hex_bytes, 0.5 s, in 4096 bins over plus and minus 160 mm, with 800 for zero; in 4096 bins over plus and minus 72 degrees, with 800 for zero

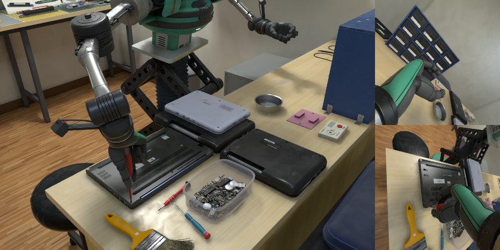R -145 496 597, 14 97 -22, -8 23 97, 10, tips 15 33 124, 24 58 125, 6 56 125, -10 44 56, -22 42 51. L 365 377 1314, -19 2 -98, -98 3 20, 42, tips 15 -18 124, 23 -75 126, 6 -75 125, -10 -40 66, -21 -39 60. Base. Camera 584, -1 51 86, 100 2 0

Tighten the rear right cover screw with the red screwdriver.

7FE8057F88158348C0FE78008008008008008008008008008008008008008008008008008008008008008FE800800800800800800800800800800800800800800800800800800
